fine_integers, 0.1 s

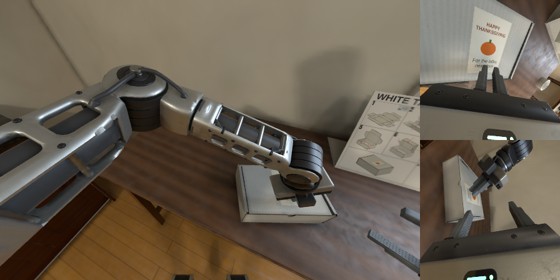R 187 -352 181, 77 62 -14, 18 0 98, 80. L 280 -244 105, 8 -42 -90, -2 -91 42, 12. Base. Head 0 46. Camera 121 0 493, 70 0 -72, 0 -100 0
18671,-35185,18145,9862,18020,16502,7996,27969,-24379,10538,27014,7,1137,1230,0,0,0,2,7994

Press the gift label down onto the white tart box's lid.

18669,-35158,18163,9860,18024,16497,7996,27967,-22179,15937,27008,8,1154,5230,-1,3,-1,7,7992
